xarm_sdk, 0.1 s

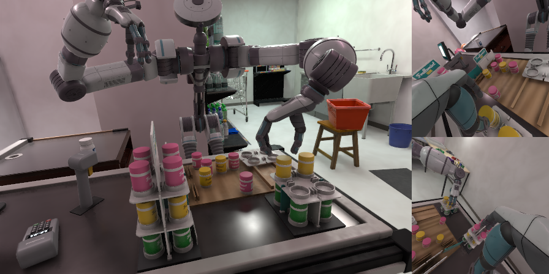R 599 -302 488, 0 0 -100, 91 41 0, 119, tips 21 -14 152, 30 130 154, 6 130 155. L 819 98 199, -1 0 -100, 46 89 -1, 54, tips 21 -21 153, 30 -95 155, 5 -95 155. Camera 1427 -241 469, -93 17 -31, 20 98 -7
right.set_servo_cartesian([599.5, -301.8, 488.5, -179.9, 0.1, 114.3])
right.set_gripper_position(850)
right.move_thumb(21.3, -13.6, 151.9)
right.move_index(29.9, 129.6, 153.6)
right.move_middle(5.8, 130.3, 154.5)
left.set_servo_cartesian([818.9, 98.4, 198.7, -179.7, -0.2, 152.6])
left.set_gripper_position(382)
left.move_thumb(21.5, -21.1, 153.3)
left.move_index(30.2, -94.7, 155.0)
left.move_middle(5.2, -95.3, 155.0)

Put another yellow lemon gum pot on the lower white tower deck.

right.set_servo_cartesian([599.2, -301.8, 488.2, -179.9, 0.1, 114.3])
right.move_thumb(21.2, -13.5, 151.9)
right.move_index(30.0, 129.5, 153.6)
right.move_middle(5.7, 130.2, 154.5)
left.set_servo_cartesian([786.1, 59.7, 203.4, -179.4, -0.5, 154.3])
left.set_gripper_position(385)
left.move_thumb(21.6, -20.5, 153.3)
left.move_index(30.2, -94.9, 154.9)
left.move_middle(5.2, -95.4, 155.0)
